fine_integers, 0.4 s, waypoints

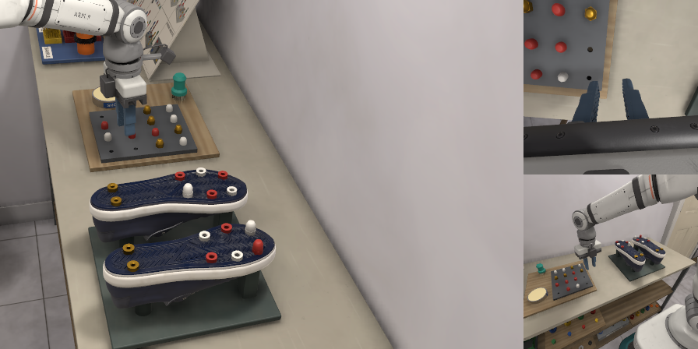R 453 298 891, 0 -1 -100, 21 -98 1, 28. Base. Camera 281 -868 1663, 30 74 -60, 95 -31 10
45299,29787,89068,31149,3269,27,2821,0,0,0

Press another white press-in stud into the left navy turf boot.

42643,37799,84855,31202,3267,33,2821,-3,0,0
